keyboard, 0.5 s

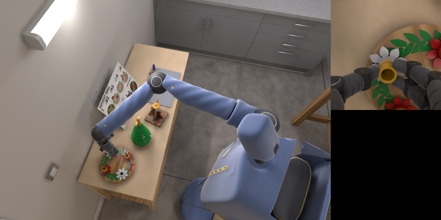R -366 1501 507, -1 100 0, 85 1 -52, 18, tips 0 -21 175, 15 19 177, -15 20 177. Base. Camera 1576, 1 87 49, 100 -1 0

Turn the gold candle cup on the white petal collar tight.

> d2 f1 w1 e56 x15
